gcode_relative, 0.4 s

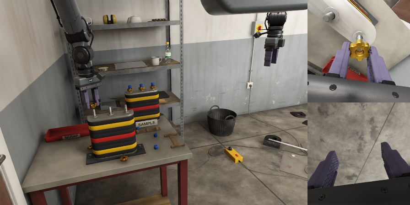R 360 -300 348, 0 0 -100, 65 -76 0, 76. L 188 575 261, 0 0 -100, -64 76 0, 33. Base. Camera -668 359 573, 93 -5 -36, -7 -100 -5

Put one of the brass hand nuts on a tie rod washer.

T2 G91 G1 X0.3 Y0.1 Z-1.5 A-0.2 B-0.2 C0.0 S0.1
